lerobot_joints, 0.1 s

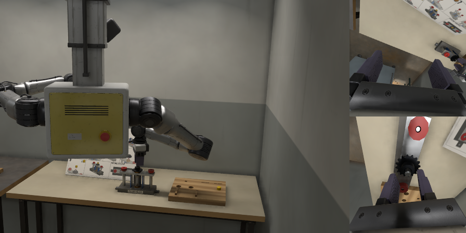R joints 37 48 -57 131 58 -103 151, 356 -202 159, 0 1 -100, 99 14 0, 38. L joints 92 38 -81 108 95 -100 71, 490 150 384, 0 0 -100, 0 -100 0, 94. Torso joints 483. Base. Camera -1367 -161 760, 97 -12 -20, -12 -99 3
{"right_j1.pos": 36.7, "right_j2.pos": 47.6, "right_j3.pos": -56.6, "right_j4.pos": 130.9, "right_j5.pos": 58.1, "right_j6.pos": -103.0, "right_j7.pos": 151.0, "right_grip.pos": 40, "left_j1.pos": 92.3, "left_j2.pos": 38.1, "left_j3.pos": -80.6, "left_j4.pos": 108.1, "left_j5.pos": 95.2, "left_j6.pos": -99.7, "left_j7.pos": 70.6, "left_grip.pos": 100, "t1.pos": 483.3, "forward.pos": 0.0, "left.pos": 0.0, "turn_left.pos": 0.0}

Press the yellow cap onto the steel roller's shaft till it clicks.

{"right_j1.pos": 35.4, "right_j2.pos": 55.6, "right_j3.pos": -52.9, "right_j4.pos": 133.6, "right_j5.pos": 62.0, "right_j6.pos": -100.1, "right_j7.pos": 146.5, "right_grip.pos": 37, "left_j1.pos": 92.3, "left_j2.pos": 38.1, "left_j3.pos": -80.6, "left_j4.pos": 108.1, "left_j5.pos": 95.2, "left_j6.pos": -99.7, "left_j7.pos": 70.6, "left_grip.pos": 100, "t1.pos": 483.2, "forward.pos": 0.1, "left.pos": 0.2, "turn_left.pos": 0.0}
